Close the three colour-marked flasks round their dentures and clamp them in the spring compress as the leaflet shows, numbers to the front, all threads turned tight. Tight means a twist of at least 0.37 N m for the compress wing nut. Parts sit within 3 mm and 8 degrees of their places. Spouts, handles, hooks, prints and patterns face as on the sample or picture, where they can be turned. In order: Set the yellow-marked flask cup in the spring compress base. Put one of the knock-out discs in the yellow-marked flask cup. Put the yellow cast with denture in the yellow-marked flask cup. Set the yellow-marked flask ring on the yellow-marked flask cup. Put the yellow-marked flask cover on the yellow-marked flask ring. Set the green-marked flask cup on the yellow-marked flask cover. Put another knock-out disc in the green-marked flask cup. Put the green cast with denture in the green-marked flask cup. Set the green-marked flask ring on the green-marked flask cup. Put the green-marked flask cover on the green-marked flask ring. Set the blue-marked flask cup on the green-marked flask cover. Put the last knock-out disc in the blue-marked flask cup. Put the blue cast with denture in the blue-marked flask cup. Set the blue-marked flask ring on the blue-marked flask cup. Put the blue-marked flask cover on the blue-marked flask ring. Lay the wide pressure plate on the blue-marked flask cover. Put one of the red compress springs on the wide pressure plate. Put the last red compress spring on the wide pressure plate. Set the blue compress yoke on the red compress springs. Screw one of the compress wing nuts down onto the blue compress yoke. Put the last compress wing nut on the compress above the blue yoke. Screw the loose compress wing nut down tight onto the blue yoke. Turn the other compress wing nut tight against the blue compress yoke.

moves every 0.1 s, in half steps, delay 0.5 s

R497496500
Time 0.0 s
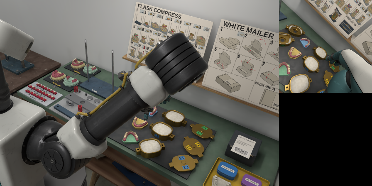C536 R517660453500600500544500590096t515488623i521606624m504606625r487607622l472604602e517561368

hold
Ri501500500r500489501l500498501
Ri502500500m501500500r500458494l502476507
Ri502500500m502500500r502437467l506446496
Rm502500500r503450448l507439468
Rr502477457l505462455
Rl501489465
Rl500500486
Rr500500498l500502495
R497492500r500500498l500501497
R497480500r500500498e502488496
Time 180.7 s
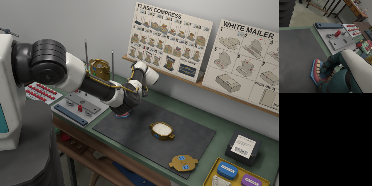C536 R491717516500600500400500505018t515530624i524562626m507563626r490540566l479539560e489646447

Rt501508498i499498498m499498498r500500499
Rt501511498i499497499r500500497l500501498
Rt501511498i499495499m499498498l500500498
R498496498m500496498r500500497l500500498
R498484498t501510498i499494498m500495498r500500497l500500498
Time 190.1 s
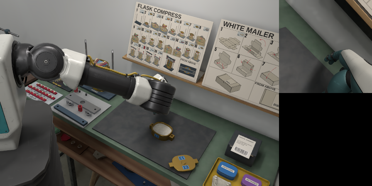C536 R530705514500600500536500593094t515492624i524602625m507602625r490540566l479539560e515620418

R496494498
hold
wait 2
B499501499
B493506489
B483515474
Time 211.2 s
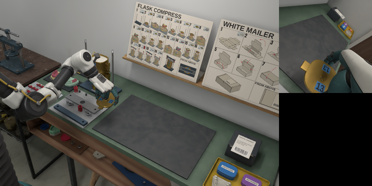C536 R467693505500600499593500464078t515501625i523594625m507594625r490543556l478542551e404657444

R494486501
R496464500
R499436498
R501400502500498500500
R499384503500494500500
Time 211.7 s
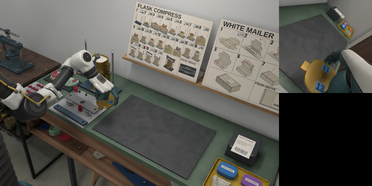C536 R467693505500600500593500463078t515501625i523594625m507594625r490543556l478542551e402657445

R499392510500488500500
R496420516500482500500
R492456537500470500500
R483480557500460500500
R468488579500452500500
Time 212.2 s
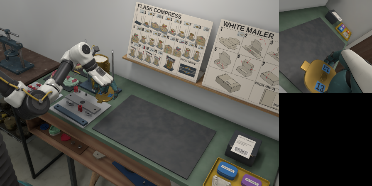C536 R467681505500600500593500464078t515501625i523594625m506594625r490543556l478542551e406654445

R456484594500450500500
R451478601502448499500
R450478600502448499500
R453480598502446499500
R453480598502446499500
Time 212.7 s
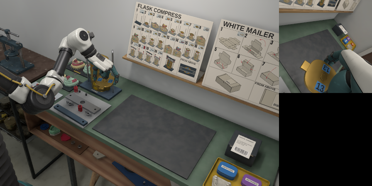C536 R465669513500600499599500485078t515501625i523594625m506594625r490543556l478542551e410650448

R458482597502446499500
R463484599502446499500
R472490601500444500500
R482496602500444500500
R493500597502446499500
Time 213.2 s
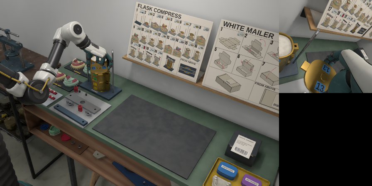C536 R455666537500600499596500528078t515501625i523594625m506594625r490543556l478542551e399656465

R504506589503450501500
R511510566503462501500
R512512539503474501500
R507506516502486499500
hold
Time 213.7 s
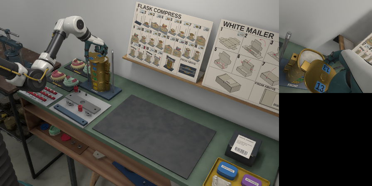C536 R448665560500600499575501566078t515501625i523594625m506594625r490543556l478542551e393653481

hold
hold
hold
hold
hold
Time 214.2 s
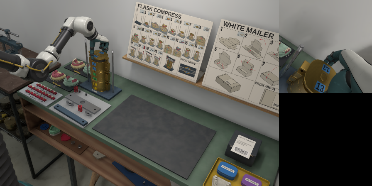C536 R451669573500600499556500583078t515501625i523594625m506594625r490543556l478542551e394646490

R498492497
hold
R498490497
R498490497
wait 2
R496494498
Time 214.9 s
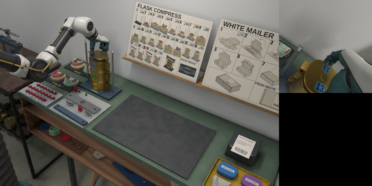C536 R451669572500600500556500583078t515501625i523594625m506594625r490543556l478542551e394646490

R497498495500498500500
R499502494
R499502494
R498504497
R496504498
R496504498
R497500499
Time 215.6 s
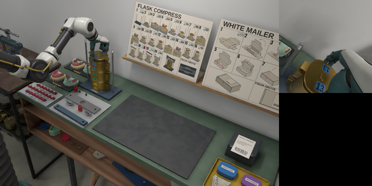C536 R451670572500600500556500583078t515501625i523594625m506594625r490543556l478542551e394646489

hold
hold
R496496498t501528498i500484501m499486499
R496498498t501514501i500493501m500493500
R496494498t500499500i500501500m501500500
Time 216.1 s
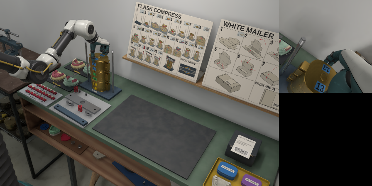C536 R452673572500600500555500583078t515501625i523594625m506594625r490543556l478542551e394647488

Rt500498500i499502500m500502500
Rt500496500i499504500m500504500
Ri500504500m500504500
Rm500502500
R497496499t500499500m500501500r500500503l500498504
Rt500499500r500499504l500499503
Rt500499500r500498507l501498506
